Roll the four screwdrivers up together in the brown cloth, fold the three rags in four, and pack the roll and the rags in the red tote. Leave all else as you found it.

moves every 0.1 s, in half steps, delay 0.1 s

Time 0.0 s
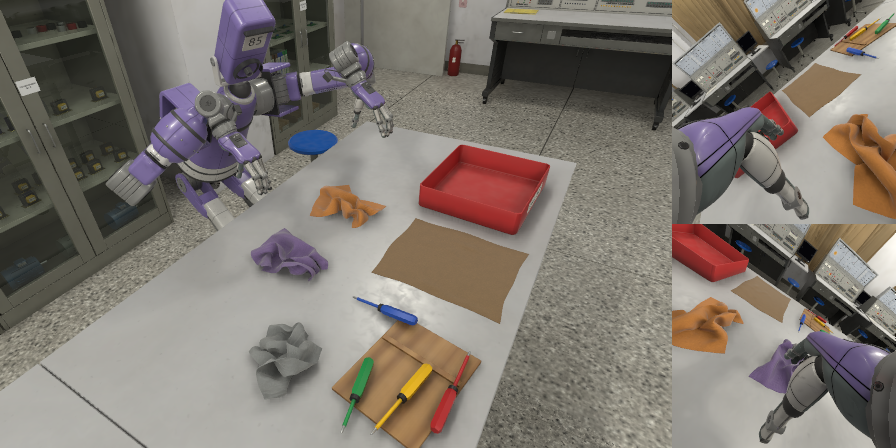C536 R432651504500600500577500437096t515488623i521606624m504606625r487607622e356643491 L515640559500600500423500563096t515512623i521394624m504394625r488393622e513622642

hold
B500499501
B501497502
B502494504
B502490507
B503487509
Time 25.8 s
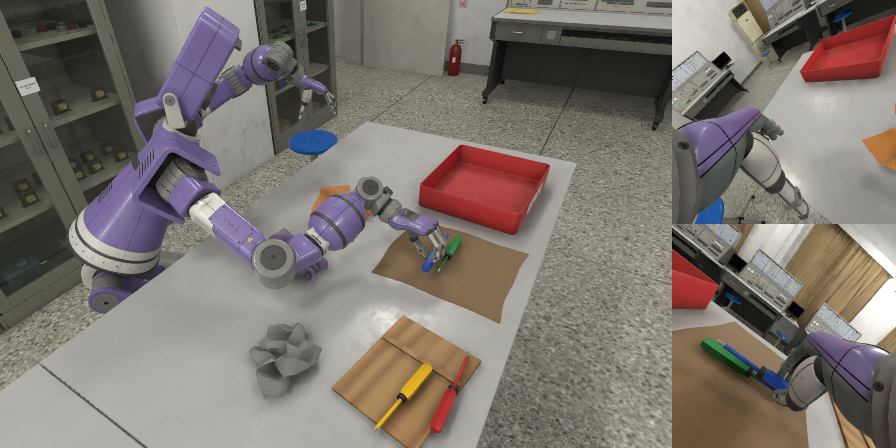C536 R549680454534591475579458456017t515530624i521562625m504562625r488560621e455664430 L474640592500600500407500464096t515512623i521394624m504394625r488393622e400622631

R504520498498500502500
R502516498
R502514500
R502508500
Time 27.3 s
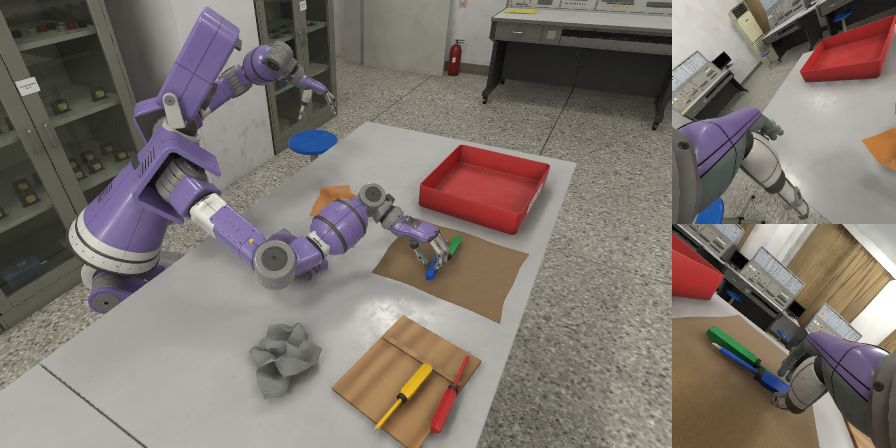C536 R550684454534591475580458456030t515524624i521569625m504569625r488569621e455665431 L474640592500600500407500464096t515512623i521394624m504394625r488393622e400622631

hold
Ri500501500
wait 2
R496492502t500494500i500506500m500506500r500506500
R492480506
R490470507
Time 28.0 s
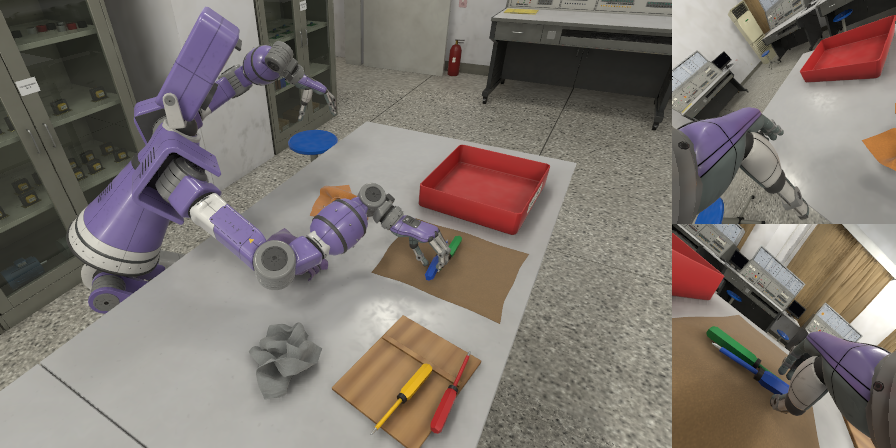C536 R550683454534591474580458456038t515521624i521573625m504574625r488574621e455665431 L474640592500600500407500464096t515512623i521394624m504394625r488393622e400622631

R488468507
R486468503
R486468497500500502500
R485470477504502504500
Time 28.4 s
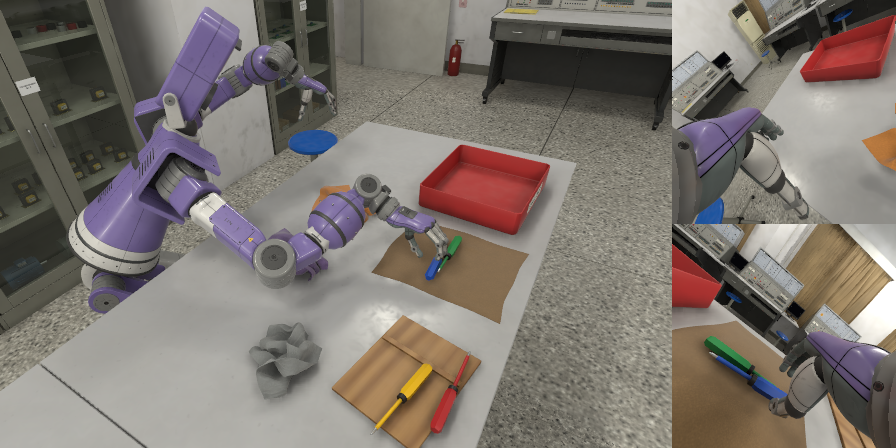C536 R547677455534591475580458456044t515518624i521576625m504576625r488576621e455663430 L474640592500600500407500464096t515512623i521394624m504394625r488393622e400622631

R482474453508504506500e486472465
R478476427509506510500
R476478413511508511500
R475480407513508513500
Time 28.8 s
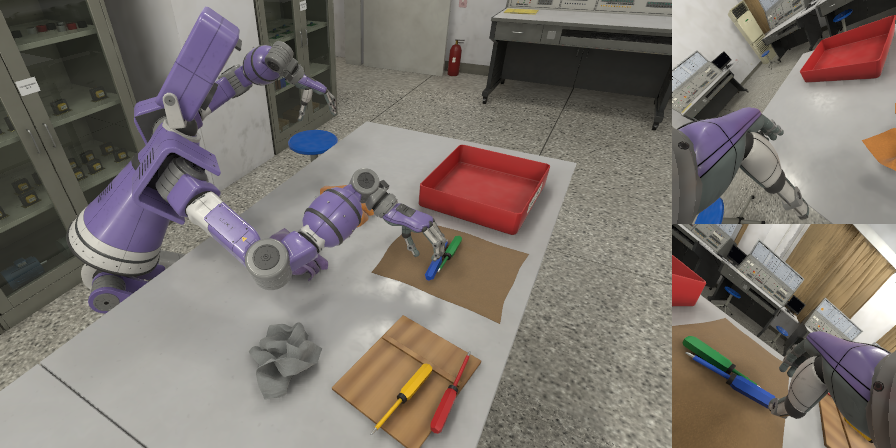C536 R543671445528594478580465452044t515518624i521576625m504576625r488576621e451657421 L474640592500600500407500464096t515512623i521394624m504394625r488393622e400622631

R475480407513508513500
R475478407511508513500
R475480405511506513500
R477486403511506513500
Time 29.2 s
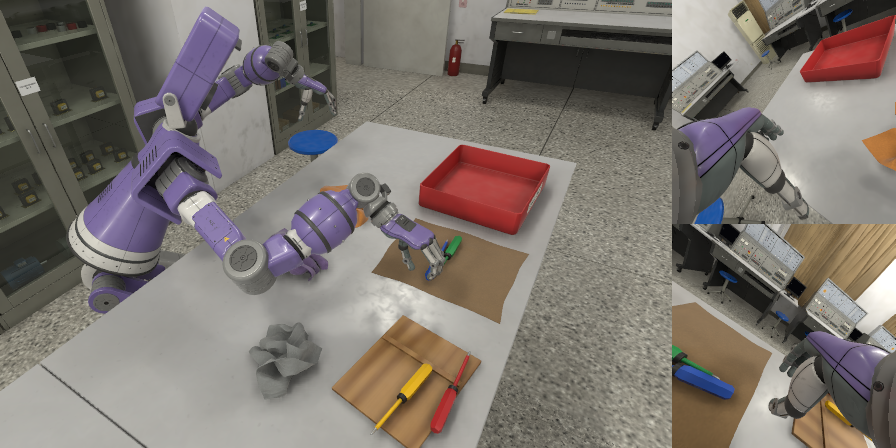C536 R538668428520597485580475446044t515518624i521576625m504576625r488576621e445651414 L474640592500600500407500464096t515512623i521394624m504394625r488393622e400622631

R481494403509506510500
R483502405508506508500
R485510405508506508500
R487512403508506508500
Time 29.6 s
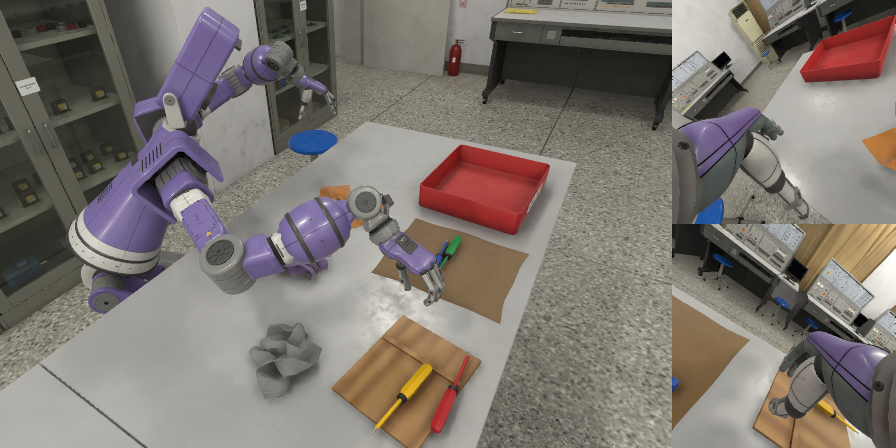C536 R533667406511599492579486440044t515518624i521576625m504576625r488576621e436640406 L474640592500600500407500464096t515512623i521394624m504394625r488393622e400622631

R489514401506506508500
R487512401506506508500
R487514405506506508500e506502502
R488514411506506508500e516510509
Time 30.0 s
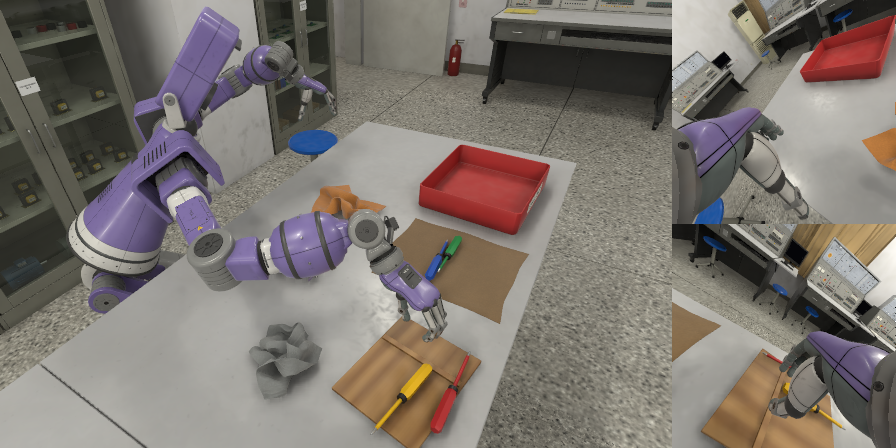C536 R530669386504600497577495437044t515518624i521576625m504576625r488576621e435638405 L474640592500600500407500464096t515512623i521394624m504394625r488393622e400622631

R492516425504506506500e521516513
R495520448502504504500e515518513
R498524468e512510507
R499528482e504510502
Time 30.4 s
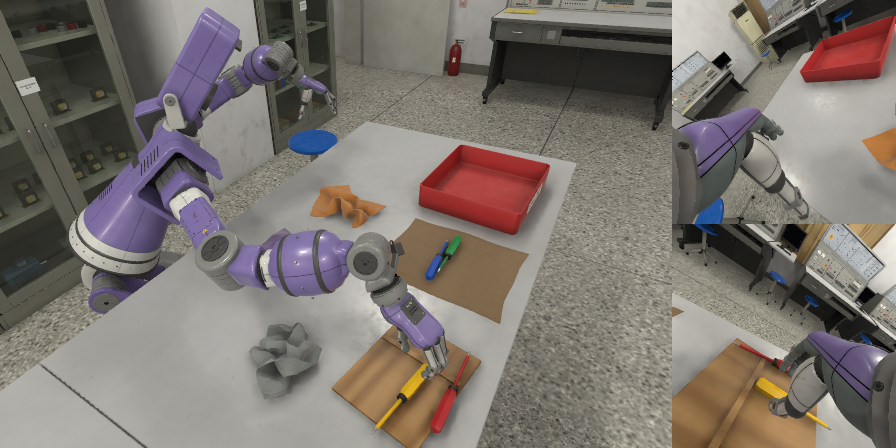C536 R528673372500600500575500434044t515518624i521576625m504576625r488576621e438641407 L474640592500600500407500464096t515512623i521394624m504394625r488393622e400622631

R500530492e500510500
R502532496500500500500e500508500
R502532498
R502528498
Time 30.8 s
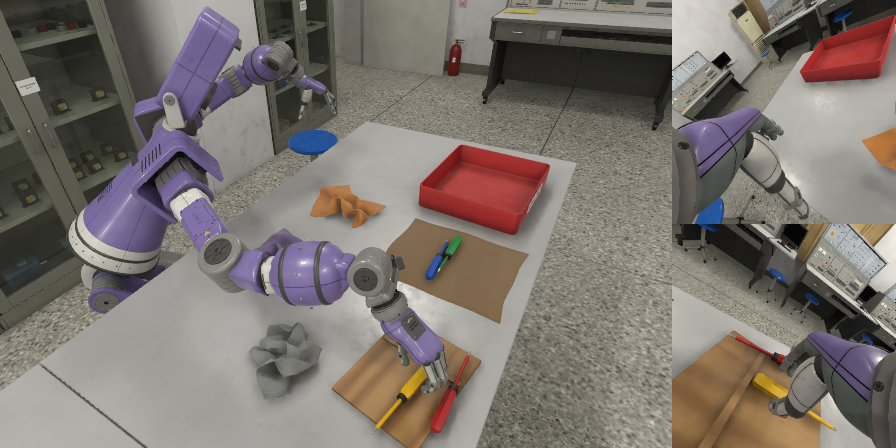C536 R528680370500600500575500434044t515518624i521576625m504576625r488576621e438642407 L474640592500600500407500464096t515512623i521394624m504394625r488393622e400622631

R500522500
R500514500
R500506500
hold
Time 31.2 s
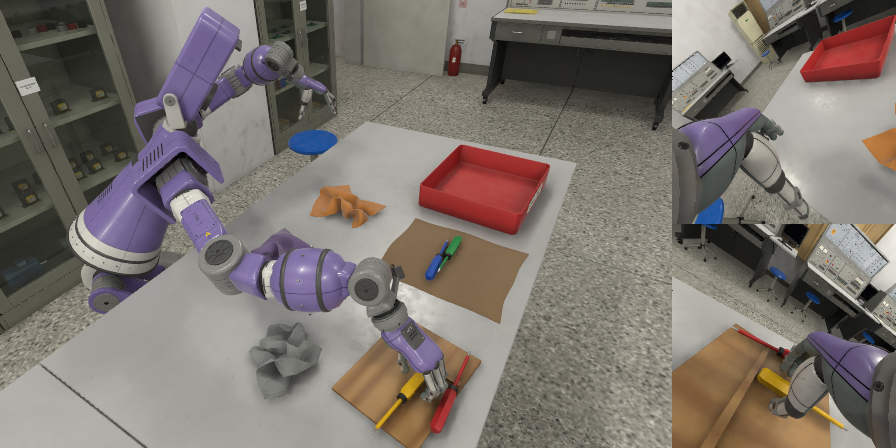C536 R528684370500600500575500434044t515518624i521576625m504576625r488576621e438643407 L474640592500600500407500464096t515512623i521394624m504394625r488393622e400622631

hold
Rt500503500i500497500m500497500r500498500
R498500502t500508500i500492500m500492500r500492500
Rt500512500i500488500m500488500r500489500
R498500502t500511500i500488500m500488500r500489500
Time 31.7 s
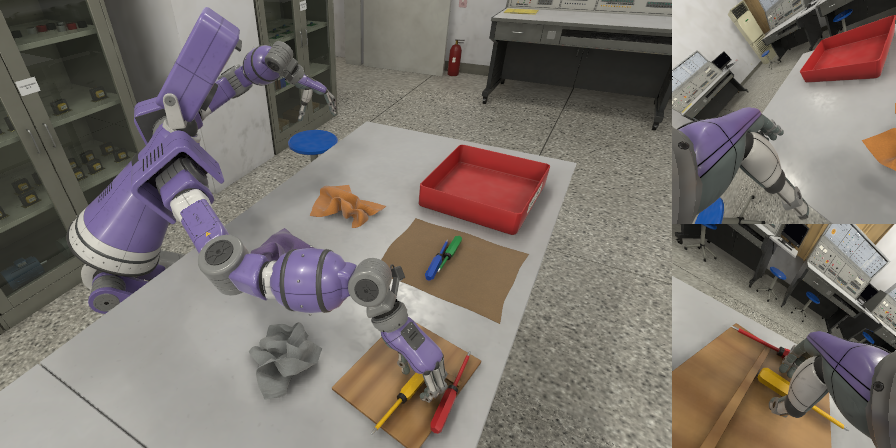C536 R528684370500600500575500434038t515521624i521573625m504573625r488574621e438643407 L474640592500600500407500464096t515512623i521394624m504394625r488393622e400622631

Ri500495500m500496500
Rt500504499i500497499m500499499r500494500
R500502500t501511496i499494497m500497498
Rt502519493i499489496m500495497
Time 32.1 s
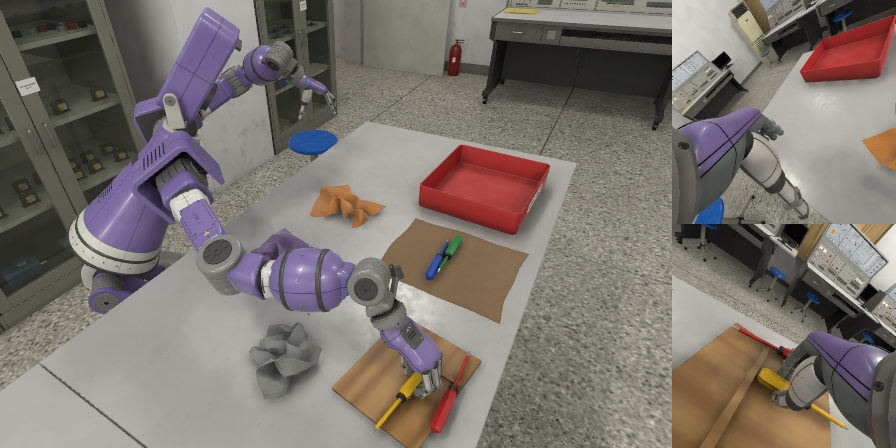C536 R528684371500600500575500434020t515529624i521564625m504565625r488563621e437643407 L474640592500600500407500464096t515512623i521394624m504394625r488393622e400622631

Rr500497499
Rt501518494i500489497m500495499
Ri500488497
hold
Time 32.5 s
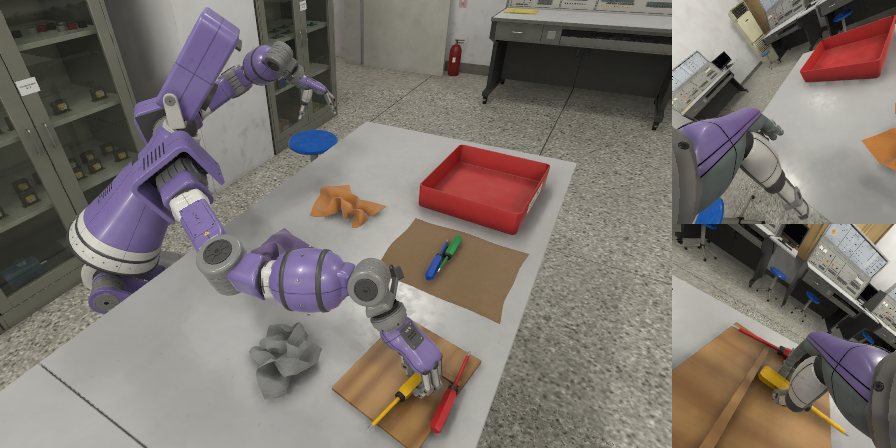C536 R528684371500600500575500434018t516531623i521564625m504563625r487561621e437643407 L474640592500600500407500464096t515512623i521394624m504394625r488393622e400622631

Rt500517494
hold
R500500500
R498490502
R498478502
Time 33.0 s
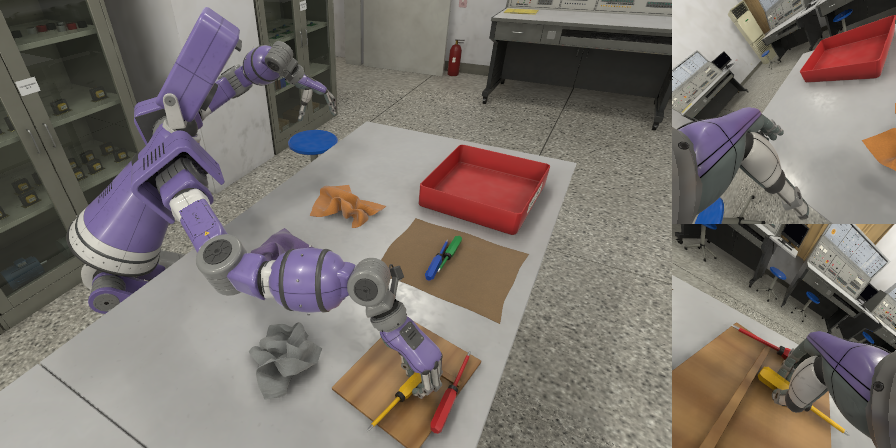C536 R528684371500600500575500434018t516531623i521563625m504563625r487561621e437643407 L474640592500600500407500464096t515512623i521394624m504394625r488393622e400622631

R498466502
R498460504
R499460510
R501462520498500500500
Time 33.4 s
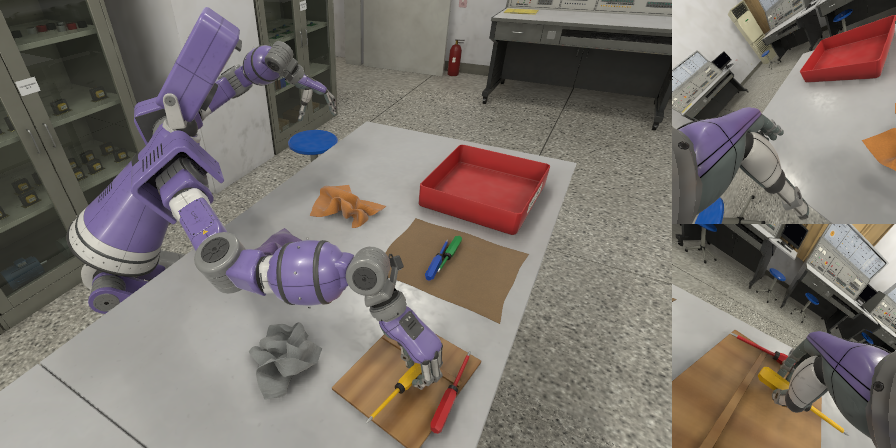C536 R527676372500600500575500434018t516531623i521563625m504563625r487561621e437641406 L474640592500600500407500464096t515512623i521394624m504394625r488393622e400622631

R508472544496498498500
R513482567496496494500
R516490587494494492500
R517490593494494492500
